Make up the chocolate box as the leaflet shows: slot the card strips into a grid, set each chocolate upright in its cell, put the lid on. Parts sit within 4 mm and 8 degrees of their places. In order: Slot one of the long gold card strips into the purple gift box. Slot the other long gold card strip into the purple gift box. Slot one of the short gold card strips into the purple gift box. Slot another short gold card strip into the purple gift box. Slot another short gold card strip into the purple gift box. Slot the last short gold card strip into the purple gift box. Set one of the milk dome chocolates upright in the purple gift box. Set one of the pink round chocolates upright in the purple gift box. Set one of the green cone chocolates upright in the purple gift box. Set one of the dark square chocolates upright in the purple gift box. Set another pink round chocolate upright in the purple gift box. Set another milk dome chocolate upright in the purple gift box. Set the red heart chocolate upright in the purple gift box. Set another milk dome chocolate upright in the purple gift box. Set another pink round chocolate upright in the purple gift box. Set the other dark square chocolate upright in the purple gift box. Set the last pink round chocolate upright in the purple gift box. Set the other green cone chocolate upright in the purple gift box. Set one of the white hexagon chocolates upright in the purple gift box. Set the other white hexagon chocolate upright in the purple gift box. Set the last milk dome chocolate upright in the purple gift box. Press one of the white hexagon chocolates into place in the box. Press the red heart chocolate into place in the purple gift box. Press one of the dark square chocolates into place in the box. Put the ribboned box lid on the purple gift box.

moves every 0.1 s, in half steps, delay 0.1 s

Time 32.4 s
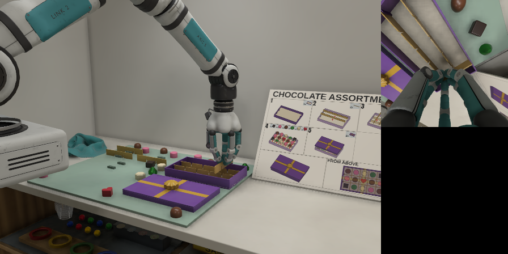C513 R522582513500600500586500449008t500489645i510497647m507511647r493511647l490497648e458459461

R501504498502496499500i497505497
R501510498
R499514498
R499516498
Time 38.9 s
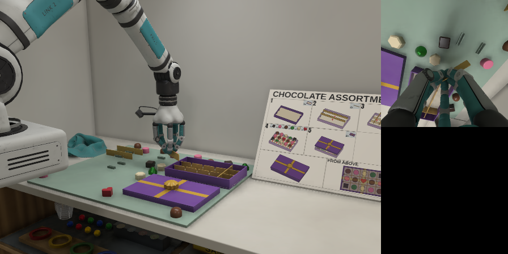C513 R482581540499600501592500539007t500490647i510497648m507511647r493511647l490497647e438454474

R594498433499578498500i495504497
R592498434499578498500l505503497
R586498435500576500500t500503498
R574500445500566500500l504504497
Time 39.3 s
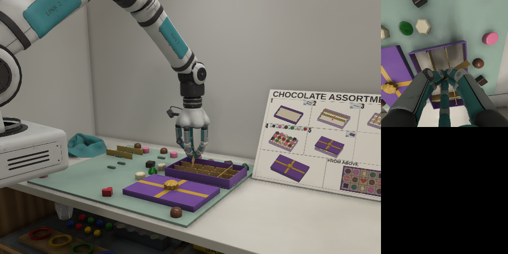C513 R504581525500600501597500475007t500490647i510497648m507511647r493511647l490497647e449455466

R559500457500552500500
R536502474500534500500
R519502485499518498500i496504497
hold
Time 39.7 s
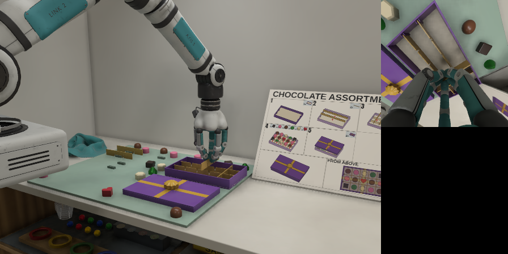C513 R513582519500600501586501449008t500490646i510497648m507511647r493511647l489497647e454457464

Rt500503498
hold
hold
R501500498
R502504499
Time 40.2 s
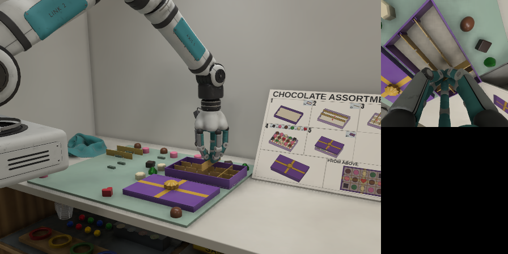C513 R513582519501600501586500449008t500490646i510497647m507511647r493511647l490497647e454457464

R502510499
R499514498l503504497
R499516498
R499516498
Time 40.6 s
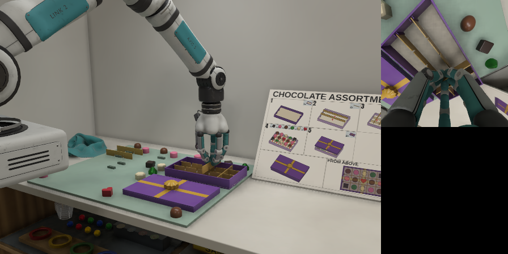C513 R513585519500600501586500449008t500490646i510497647m507511647r493511647l489497647e455458465

R499512498i497505497
hold
R499500498
Rt500502498r503495497
